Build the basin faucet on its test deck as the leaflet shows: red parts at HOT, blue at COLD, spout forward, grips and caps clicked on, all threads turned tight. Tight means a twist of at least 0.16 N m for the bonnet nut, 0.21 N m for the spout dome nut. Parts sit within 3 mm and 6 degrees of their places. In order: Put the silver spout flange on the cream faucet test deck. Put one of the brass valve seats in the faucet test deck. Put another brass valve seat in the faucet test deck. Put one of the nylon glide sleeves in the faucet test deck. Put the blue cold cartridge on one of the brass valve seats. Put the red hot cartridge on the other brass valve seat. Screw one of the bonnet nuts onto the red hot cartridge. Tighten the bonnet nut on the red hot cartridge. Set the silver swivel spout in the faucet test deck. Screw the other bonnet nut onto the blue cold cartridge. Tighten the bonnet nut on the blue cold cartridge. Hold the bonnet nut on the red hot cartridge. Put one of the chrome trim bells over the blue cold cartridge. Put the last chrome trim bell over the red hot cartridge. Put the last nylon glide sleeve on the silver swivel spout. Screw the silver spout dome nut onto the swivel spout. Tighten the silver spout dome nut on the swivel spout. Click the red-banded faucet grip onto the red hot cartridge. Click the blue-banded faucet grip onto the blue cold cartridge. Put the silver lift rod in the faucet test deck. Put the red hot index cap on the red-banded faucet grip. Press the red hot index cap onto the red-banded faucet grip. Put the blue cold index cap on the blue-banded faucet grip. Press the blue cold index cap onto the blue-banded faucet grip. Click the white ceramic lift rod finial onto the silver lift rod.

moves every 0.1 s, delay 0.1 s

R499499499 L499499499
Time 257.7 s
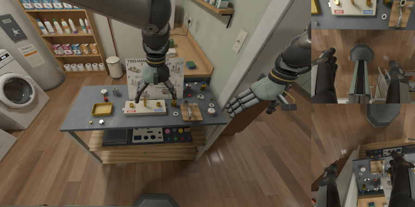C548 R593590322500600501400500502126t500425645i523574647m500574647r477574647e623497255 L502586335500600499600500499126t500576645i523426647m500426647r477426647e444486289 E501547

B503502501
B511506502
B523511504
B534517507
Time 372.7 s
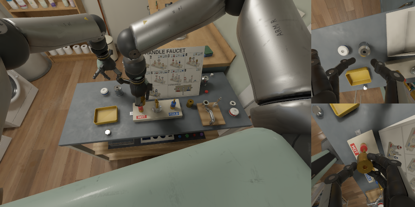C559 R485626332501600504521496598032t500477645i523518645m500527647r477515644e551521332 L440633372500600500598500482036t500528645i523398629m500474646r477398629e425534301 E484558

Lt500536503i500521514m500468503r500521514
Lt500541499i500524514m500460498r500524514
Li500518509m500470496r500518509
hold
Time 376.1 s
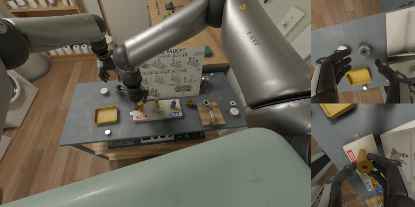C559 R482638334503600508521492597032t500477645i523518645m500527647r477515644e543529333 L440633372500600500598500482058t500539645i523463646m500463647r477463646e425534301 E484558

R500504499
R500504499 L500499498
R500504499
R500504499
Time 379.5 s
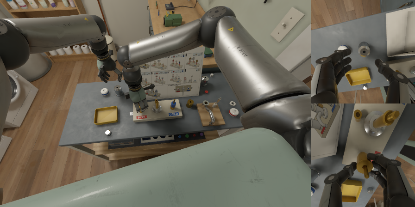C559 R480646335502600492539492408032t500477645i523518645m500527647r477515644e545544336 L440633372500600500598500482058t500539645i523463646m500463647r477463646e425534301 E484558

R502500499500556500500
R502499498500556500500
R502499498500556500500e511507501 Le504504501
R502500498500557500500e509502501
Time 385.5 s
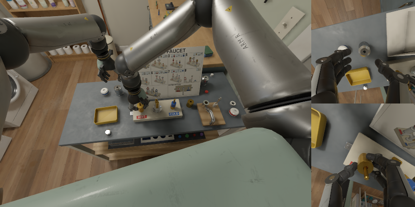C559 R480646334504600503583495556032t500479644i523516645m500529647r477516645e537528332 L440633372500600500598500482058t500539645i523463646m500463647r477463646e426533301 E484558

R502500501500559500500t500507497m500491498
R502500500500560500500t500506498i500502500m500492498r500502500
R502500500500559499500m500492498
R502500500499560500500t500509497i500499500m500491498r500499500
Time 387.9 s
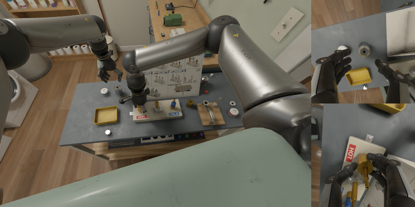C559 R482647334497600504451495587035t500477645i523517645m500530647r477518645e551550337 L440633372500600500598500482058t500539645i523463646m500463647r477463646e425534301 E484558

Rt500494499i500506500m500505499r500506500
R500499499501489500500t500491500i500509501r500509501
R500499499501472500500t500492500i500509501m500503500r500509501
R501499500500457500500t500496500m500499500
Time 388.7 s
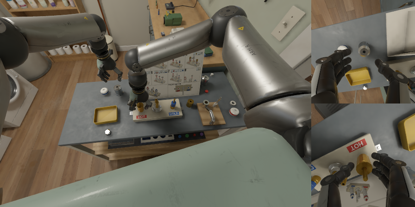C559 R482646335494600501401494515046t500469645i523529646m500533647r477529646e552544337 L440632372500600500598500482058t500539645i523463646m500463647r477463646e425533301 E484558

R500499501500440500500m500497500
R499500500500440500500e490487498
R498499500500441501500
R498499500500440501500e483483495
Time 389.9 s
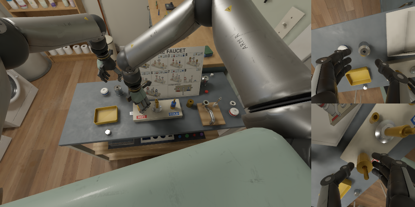C559 R480646336505600496582494442043t500469645i523529646m500530647r477529646e536527331 L440633372500600500598500482058t500539645i523463646m500463647r477463646e425533301 E484558

R500499497500440500500e494499498
R500499497500440501500e496498498
R500499497500440501500e498499499
R501499498500440500500e499497499
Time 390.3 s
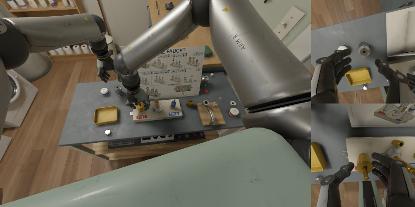C559 R480646335506600501596494527043t500469645i523529646m500530647r477529646e534527331 L440633372500600500598500482058t500539645i523463646m500463647r477463646e425533301 E484558

R502499497500441500500e501498500
R502500497500440500500
R502499498500440501500
R502499499500448501500t500503500i500497500m500495499r500497500
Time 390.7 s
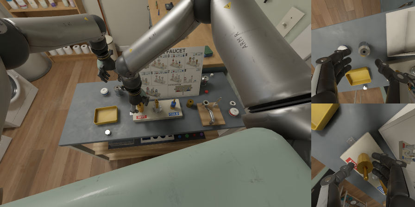C559 R481646334503600505539494592043t500469645i523529646m500530647r477529646e534525330 L440633372500600500598500482058t500539645i523463646m500463647r477463646e425534301 E484558

R502499499500459500500t500505500i500495500m500499499r500495500
R501499499500474500500
Rt500505500i500495500m500501500r500496500
R501499499500498500500t500505500i500495500r500496500
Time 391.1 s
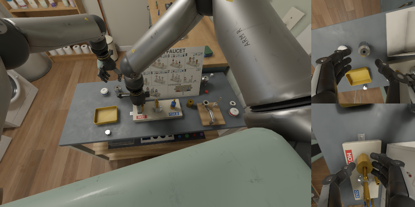C559 R481646334500600506488494599039t500473645i523525646m500529646r477525646e534520328 L440633372500600500598500482058t500539645i523463646m500463647r477463646e425534301 E484558

Rr500496500
Rt500504499i500498500m500497500r500498500
R500500499500511500500t500515495i500493498m500490498r500493498
R499500499500529500500t500524490i500489496m500485497r500489496
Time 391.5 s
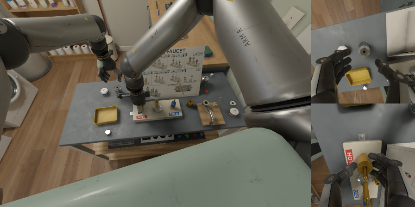C559 R481646334500600506489494599035t500476645i523521646m500529647r477521646e534520328 L440633372500600500598500482058t500539645i523463646m500463647r477463646e425534301 E484558

R499500500500544500500
R499499501500554500500t500520492i500493498m500484496r500493498
R499499501500558500500t500517494i500497500r500496500
R500500501500559500500t500515495i500498500m500485497r500498500e503516505
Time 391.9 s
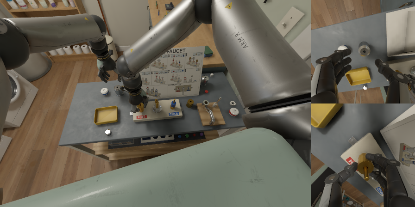C559 R480646334503600504554495584031t500480644i523515644m500529647r477515644e535525331 L440633372500600500598500482058t500539645i523463646m500463647r477463646e425534301 E484558

R500500501500560500500t500513496i500499500m500487497r500499500
R501500501500559500500t500511496m500489498r500500501
R502500501500559500500t500509497i500501500m500490498r500501500
R502500500500560499500t500508497m500491498r500501500
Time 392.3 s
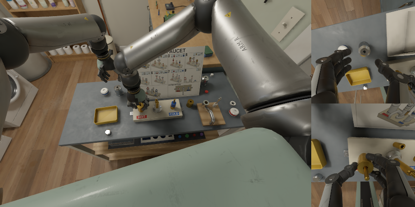C559 R480646335505600500599495511032t500479644i523515645m500529647r477516645e538532333 L440633372500600500598500482058t500539645i523463646m500463647r477463646e425533301 E484558

R502500500500560499500t500507498i500502501m500492499r500501500
R502500499500559500500t500506498m500490498r500502501
R503500499500559500500
R503500498500560499500m500491498r500501500e511517503
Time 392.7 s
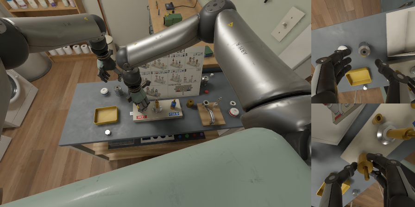C559 R480646336503600496571495430032t500478644i523517646m500528647r477517645e543540335 L440633372500600500598500482058t500539645i523463646m500463647r477463646e425533301 E484558

R502500498500560499500
R502500498500560500500
R502500497500559500500e511508502
R502500497500559500500t500509498i500499500r500499500e508502501 Le505502502
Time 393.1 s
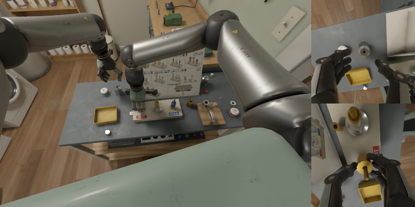C559 R481646336499600495490495401032t500478644i523517646m500528647r477517645e549547336 L440633372500600500598500482058t500539645i523463646m500463647r477463646e425533301 E484558

R501500496500559500500t500509497i500499499
R501500496500559500500
R500500496500559500500e507513500
R500500496500560500500e503513500
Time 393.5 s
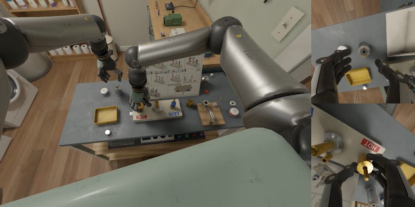C559 R482647335495600497416495446032t500478644i523516645m500528647r477517645e553550337 L440633372500600500598500482058t500539645i523463646m500463647r477463646e425533301 E484558

R499500496500558500500t500508498e500508500
R499500496500557500500e497500500
R498500496500557500500e494499500
R498500497500557500500e491496500
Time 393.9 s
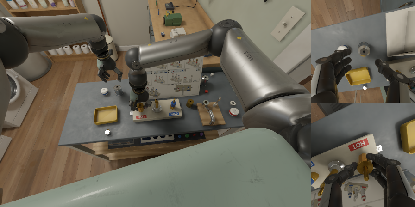C559 R482646335495600502404495529032t500478644i523516645m500528647r477517645e555553337 L440633372500600500598500482058t500539645i523463646m500463647r477463646e425533301 E484558

R498500497500552500500t500505499m500495499e490493500
R498500498500543500500t500501500m500499500e490492500
R498500498500529500500t500499500i500501500m500501500r500501500
R499500499500514500500
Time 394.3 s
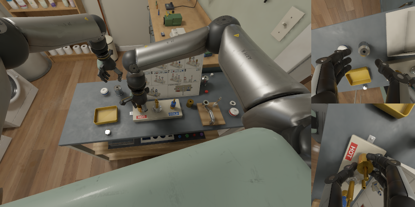C559 R482647334497600504446495584034t500478645i523516645m500529647r477517645e552550337 L440633372500600500598500482058t500539645i523463646m500463647r477463646e425533301 E484558

Rt500499500i500502500m500501500r500502500
R500499499t500499500i500502500m500501500r500502500
Rt500496499i500505500m500504500r500505500
R500499499501493500500t500492500i500510501m500505500r500510501
R500499499500477500500i500510501m500504500
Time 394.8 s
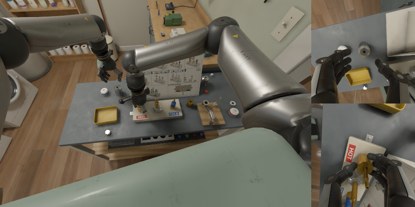C559 R481647334498600504452495587038t500475645i523519645m500531647r477519645e551550337 L440633372500600500598500482058t500539645i523463646m500463647r477463646e425533301 E484558

R501499499500461501500t500495500m500501500r500507501e504491501
R501499501500450501500t500498500i500504501m500499500
R501499501500445501500m500498500r500502500
R501499500500442500500m500497500e500488500
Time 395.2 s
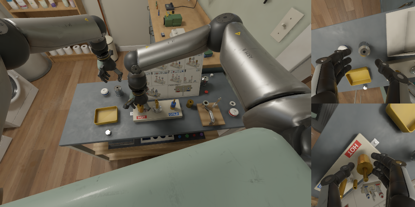C559 R481647334495600503415494552047t500469645i523528646m500534647r477528646e552548337 L440634372500600500598500482058t500539645i523463646m500463647r477463646e425534301 E484558

R500498501500442501500m500497500r500501500
R499499501500441501500m500497500e492485498
R500499501500441500500
R500498500500441500500
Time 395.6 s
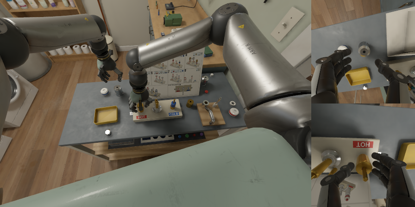C559 R481647335494600498405494468044t500469645i523529647m500531647r477529646e551541336 L440633372500600500598500482058t500539645i523463646m500463647r477463646e425533301 E484558

R499499500500442501500
R499500500500442501500e482485495
R499499499500442500500
R499498499500442500500
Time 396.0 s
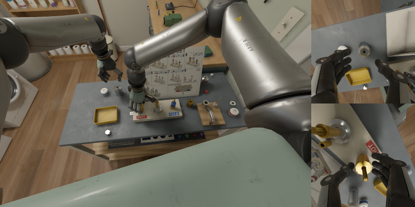C559 R481647335498600494465494407043t500469645i523529647m500530647r477529646e546535335 L440633372500600500598500482058t500539645i523463646m500463647r477463646e425533301 E484558

R499499499500442500500
R499499499500441501500e484493495
R499499498500446501500t500502500i500497500m500497500r500497500
R500500498500456500500t500504500i500495500m500495500r500495500e492500498
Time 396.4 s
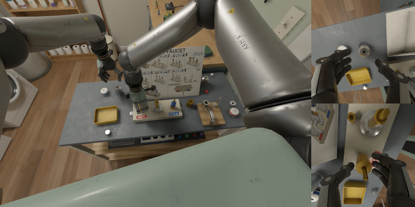C559 R481646335503600494549494413043t500469645i523529647m500530647r477529646e538529332 L440633372500600500598500482058t500539645i523463646m500463647r477463646e425533301 E484558

R500500498500470500500m500495500
R500499499500485500500t500504500i500495500m500494500r500495500
Rt500504500i500495500m500500499r500495500
Rt500504500i500495500m500500499r500495500
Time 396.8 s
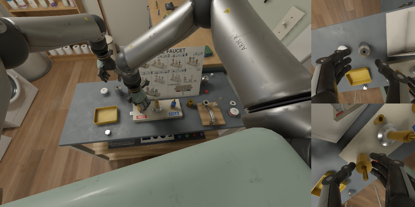C559 R480646335505600496583493445037t500472645i523524646m500527647r477524646e536528331 L440633372500600500598500482058t500539645i523463646m500463647r477463646e425533301 E484558

Rt500504500i500495500r500495500
Rt500499500i500495500r500495500
Ri500495500r500495500
Ri500495500m500499500r500495500
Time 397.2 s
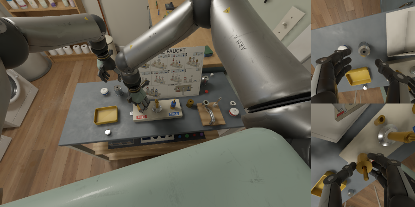C559 R480646335505600496583494445035t500475645i523519646m500528647r477519646e536528331 L440633372500600500598500482058t500539645i523463646m500463647r477463646e425533301 E484558

Ri500495500r500495500
Ri500495500r500495500
Ri500495500r500495500
Ri500494500r500495500
R500499499500505500500i500494499r500500499
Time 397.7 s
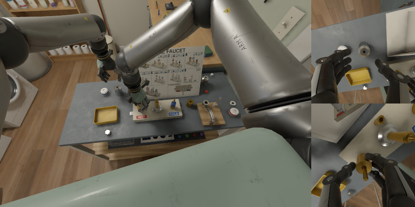C559 R481646335505600496583493445037t500473645i523514647m500528647r477512647e536528331 L440633372500600500598500482058t500539645i523463646m500463647r477463646e425533301 E484558

R500499499501516500500i500493499r500501500
R500500500501528500500i500493499
R500500499500537500500t500503499i500497498m500498499r500497499
R500500499500542500500t500516495i500492496m500492498r500490496
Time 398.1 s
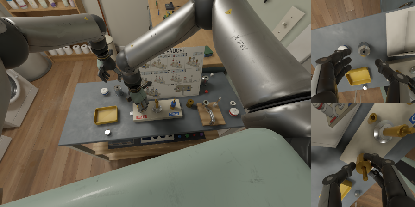C559 R481646335505600496569494428037t500473645i523509647m500528647r477513647e538530332 L440633372500600500598500482058t500539645i523463646m500463647r477463646e425533301 E484558

R500500498501543500500t500527489i500488493m500485496r500484493
R500499499501544500500t500531486i500485493m500483495r500482492
R500499498500543500500m500483495
R500499498500543500500i500489495m500482495r500483493
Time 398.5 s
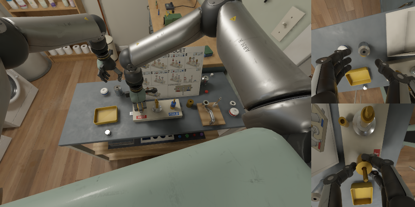C559 R481647335501600495513495401031t500477644i523504644m500526646r477511646e544536335 L440633372500600500598500482058t500539645i523463646m500463647r477463646e425533301 E484558

R500499498501543500500i500491496e510511503
R500499498501543500500m500481495
R500499498500543500500
R500499498500543500500
